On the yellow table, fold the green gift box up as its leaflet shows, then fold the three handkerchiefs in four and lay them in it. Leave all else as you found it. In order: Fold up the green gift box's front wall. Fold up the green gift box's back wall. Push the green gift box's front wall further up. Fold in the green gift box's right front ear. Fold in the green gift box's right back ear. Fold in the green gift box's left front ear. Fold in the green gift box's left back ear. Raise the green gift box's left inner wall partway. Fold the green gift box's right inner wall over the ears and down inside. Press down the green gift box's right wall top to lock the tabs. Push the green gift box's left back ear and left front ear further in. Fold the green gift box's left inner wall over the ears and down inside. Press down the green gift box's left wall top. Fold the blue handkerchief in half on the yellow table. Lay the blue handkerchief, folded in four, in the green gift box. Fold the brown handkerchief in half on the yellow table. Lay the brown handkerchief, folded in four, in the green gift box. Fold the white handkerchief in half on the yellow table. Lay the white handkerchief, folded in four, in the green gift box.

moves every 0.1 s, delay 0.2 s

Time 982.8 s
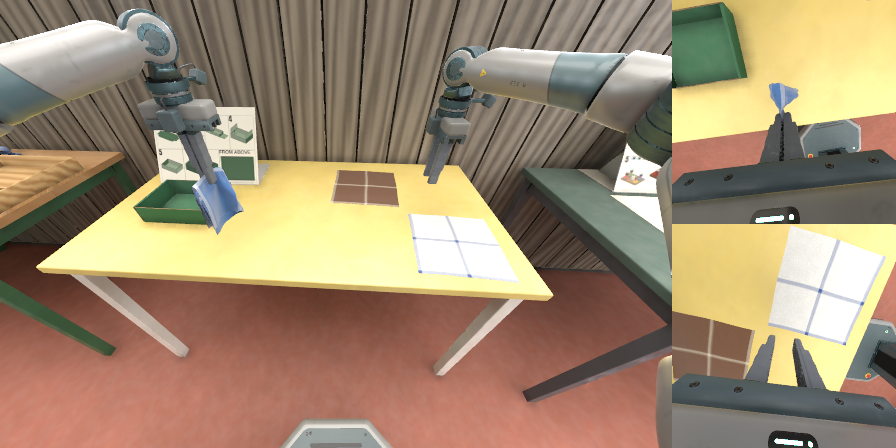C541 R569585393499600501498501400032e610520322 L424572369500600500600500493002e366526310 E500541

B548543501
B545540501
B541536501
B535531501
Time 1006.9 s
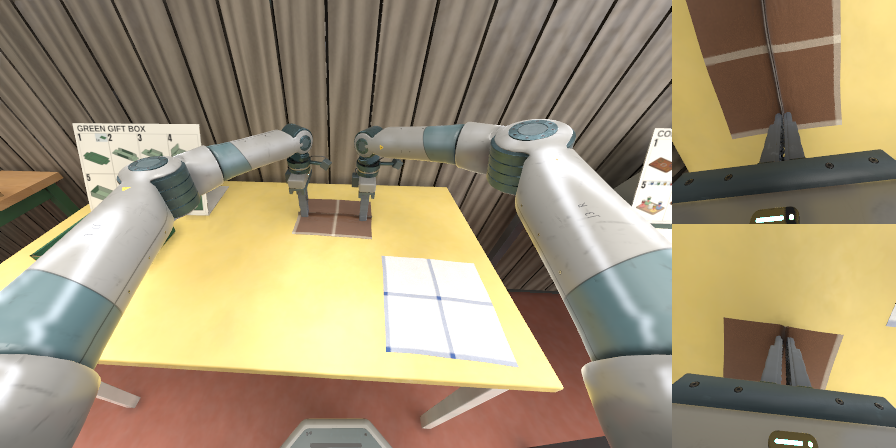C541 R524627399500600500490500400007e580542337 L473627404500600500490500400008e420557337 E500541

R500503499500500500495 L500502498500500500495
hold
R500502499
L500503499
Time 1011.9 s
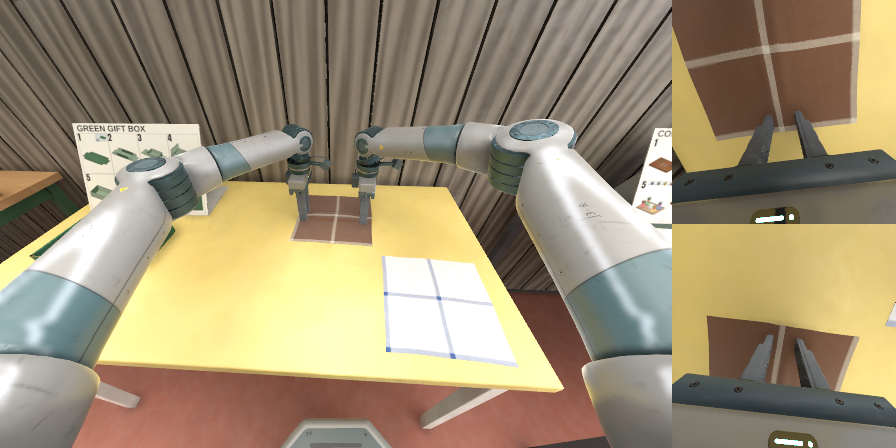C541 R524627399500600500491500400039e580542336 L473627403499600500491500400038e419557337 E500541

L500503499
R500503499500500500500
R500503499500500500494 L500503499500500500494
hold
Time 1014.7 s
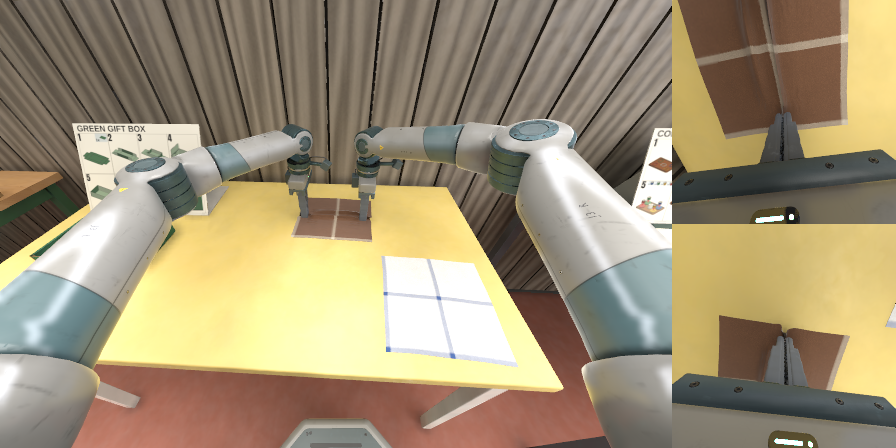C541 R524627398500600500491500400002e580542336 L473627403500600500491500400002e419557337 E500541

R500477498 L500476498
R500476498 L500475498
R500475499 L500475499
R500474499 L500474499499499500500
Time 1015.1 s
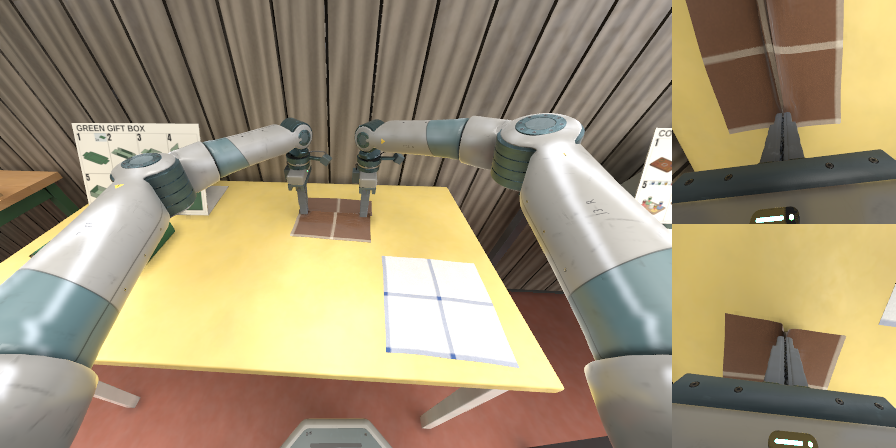C541 R524621398500600500491500400002e581538335 L473621402500600500491500400002e418554337 E500541

R501473499 L500473499
R501472499 L500472499
R501472499 L500472498
R500472499 L500472499
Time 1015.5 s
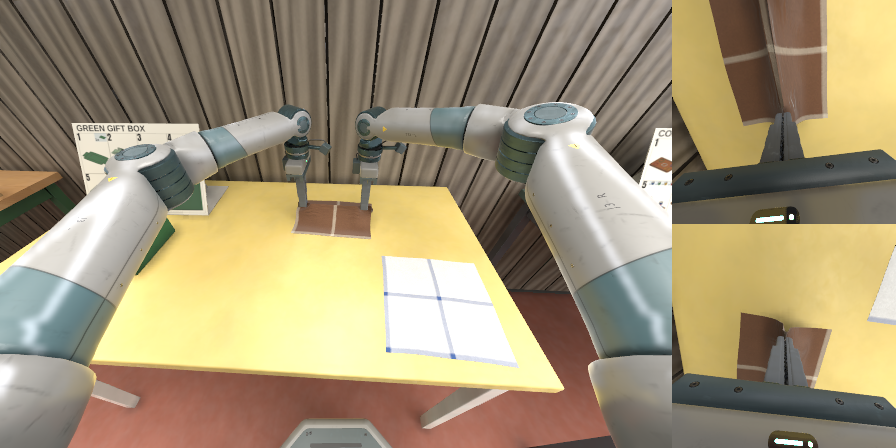C541 R524613398500600500491500400002e581534335 L473613402500600500492500400002e419550337 E500541

R500473499 L499473499e505485499
R500474499 L499474499e506485499
R500476499 L499476498500500500500e506486500
R500477499 L500477498
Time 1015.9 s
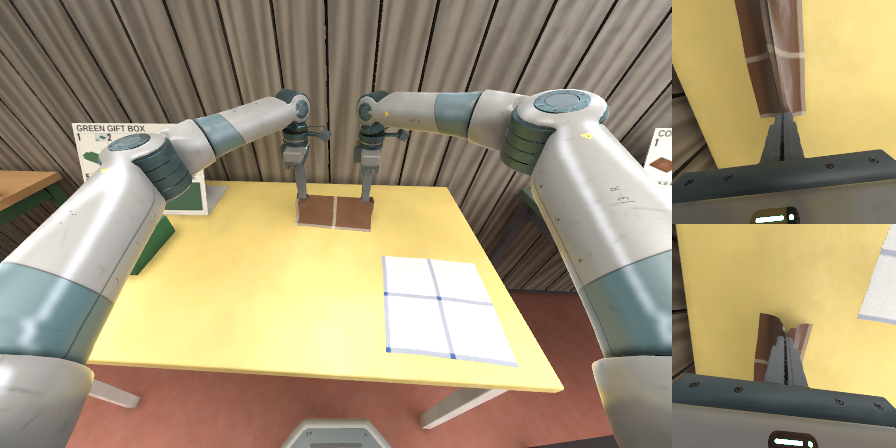C541 R524605398500600500491500400002e580530334 L473605403500600499492499400002e420545337 E500541

R500479499 L500480499
R500483499 L500483499
R500488498 L500488499
hold
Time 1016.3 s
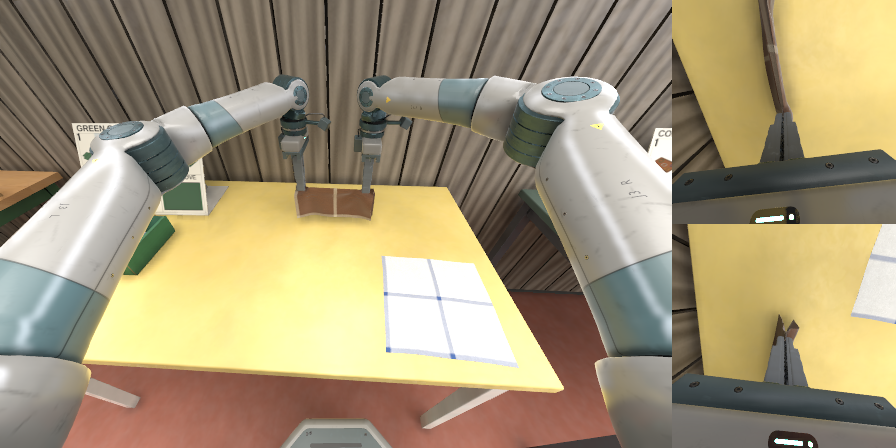C541 R524598398500600500491500400002e580526333 L473598403500600499492499400002e421541336 E500541

hold
hold
hold
hold
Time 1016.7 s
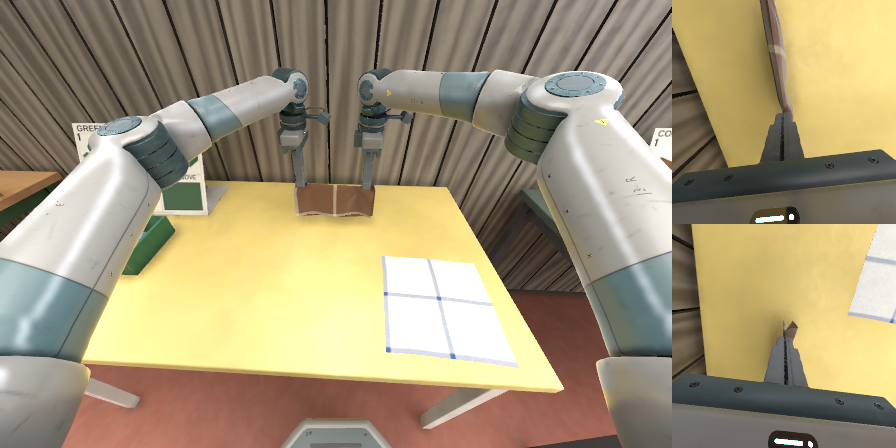C541 R524595398500600500491500400002e580526333 L473596403500600499492499400002e421540336 E500541

hold
hold
hold
hold
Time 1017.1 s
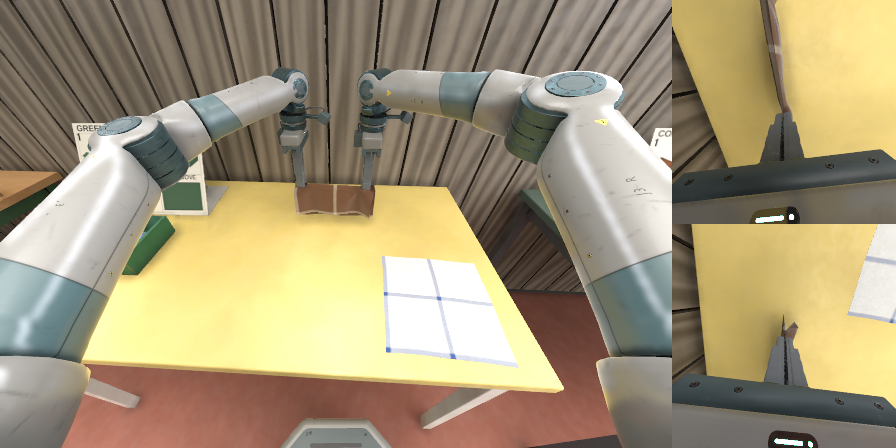C541 R524595398500600500491500400002e580526333 L473596403500600499492499400002e421540336 E500541

hold
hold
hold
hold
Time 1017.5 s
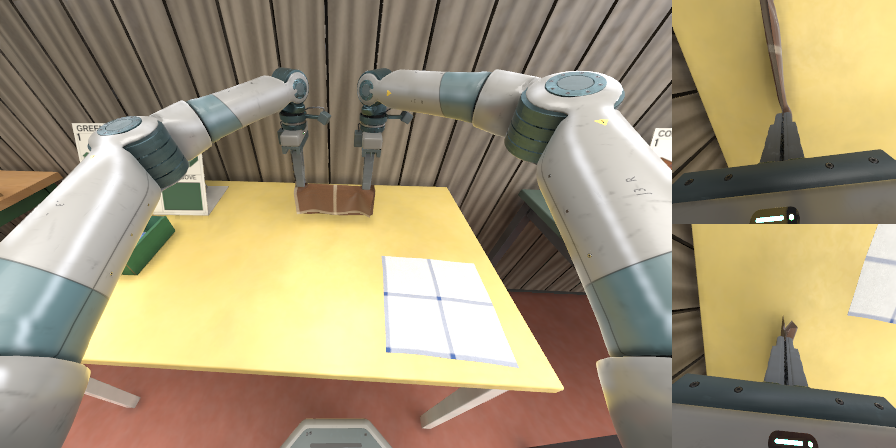C541 R524595398500600500491500400002e580526333 L473596403500600499492499400002e421540336 E500541

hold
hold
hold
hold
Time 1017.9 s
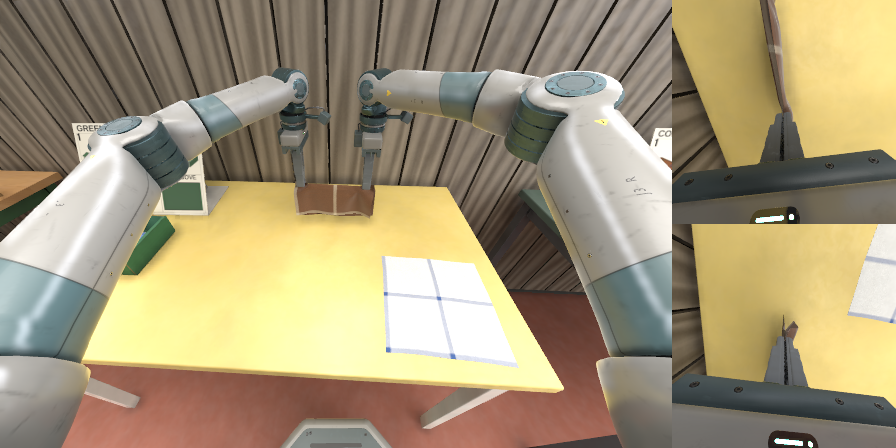C541 R524595398500600500491500400002e580526333 L473596403500600499492499400002e421540336 E500541

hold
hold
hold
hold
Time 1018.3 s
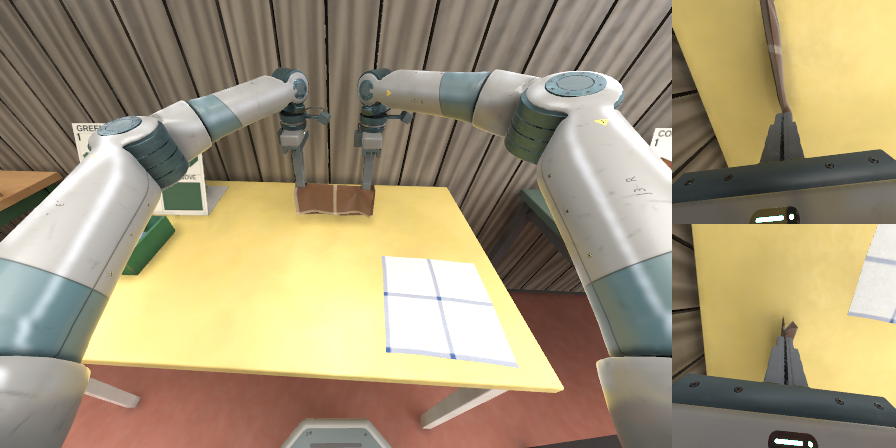C541 R524595398500600500491500400002e580526333 L473596403500600499492499400002e421540336 E500541

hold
R501499499
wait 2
L499499499
R502499499 L498499499
R503499499 L497499499
L497499499
R503499498 L497499499
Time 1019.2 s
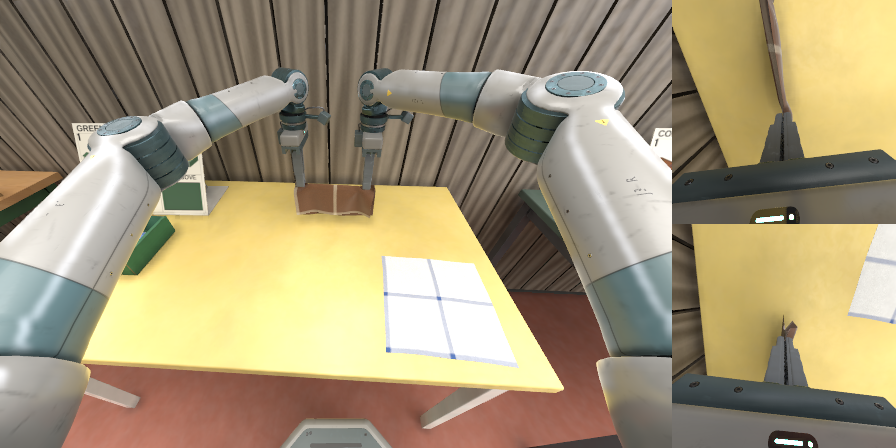C541 R524595398500600500491500400002e580526333 L473596403500600499492499400002e421540336 E500541

R503499498 L496499499
hold
R500499499 L500499499500500500500
hold
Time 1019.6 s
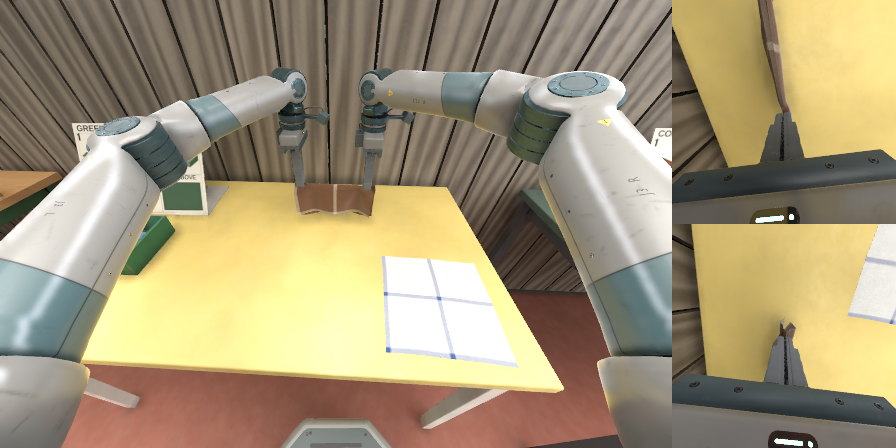C541 R525595398499600500491500400002e580526333 L472596403501600499491499400002e420540336 E500541

hold
hold
hold
hold
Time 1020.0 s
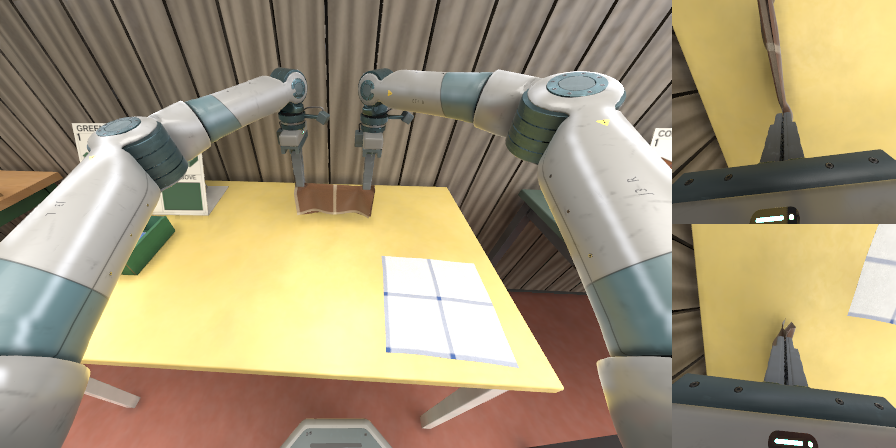C541 R524596398500600500491500400002e580526333 L473596403501600499491499400002e421540336 E500541

L499499498
hold
hold
hold
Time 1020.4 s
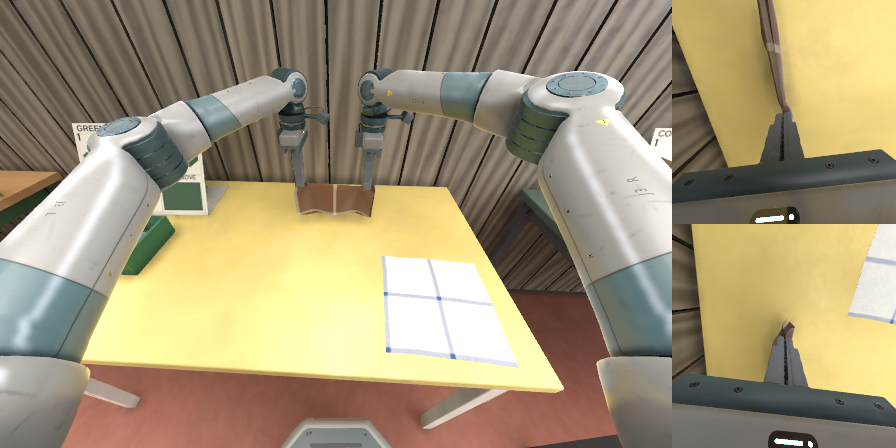C541 R524596398500600500491500400002e580526333 L473596403501600499491499400002e420540336 E500541

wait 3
R502499499 L498499499
R503499499 L497499499
R504499499
R504499499 L496499499
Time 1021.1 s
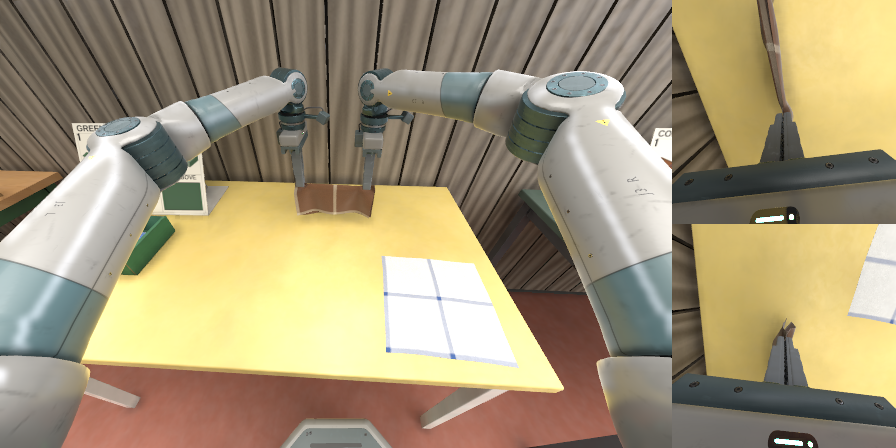C541 R524596398500600500491500400002e580526333 L473596403501600499491499400002e420540336 E500541

hold
hold
hold
hold
